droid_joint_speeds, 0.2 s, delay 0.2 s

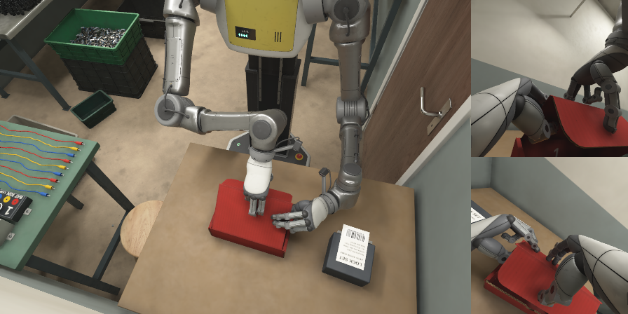R joints 53 7 -64 100 15 -103 82, 578 118 1011, -1 0 -100, 100 -3 -1, 62, tips 12 11 134, 26 90 135, 7 90 135, -11 43 68. L joints 4 15 4 102 102 -42 -33, 622 175 995, 35 -89 -29, -74 -7 -67, 7, tips 15 -31 133, 26 -54 135, 8 -55 136, -11 -47 60. Torso joints 846. Base. Camera 925 203 1808, -49 -21 -84, -28 96 -7

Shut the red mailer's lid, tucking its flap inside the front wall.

[0.00, 0.00, 0.00, 0.00, 0.00, 0.00, 0.00, 0.43, 0.000, -0.011, 0.000, 0.000, 0.000, 0.000, 0.000, 0.000, 0.000, 0.000, 0.005, -0.002, -0.03, 0.00, 0.03, 0.00, 0.04, -0.03, -0.03, 0.81, -0.007, 0.037, 0.001, 0.003, -0.044, -0.001, 0.002, -0.050, 0.002, 0.000, 0.007, 0.020, 0.000, 0.000, 0.000, 0.00]
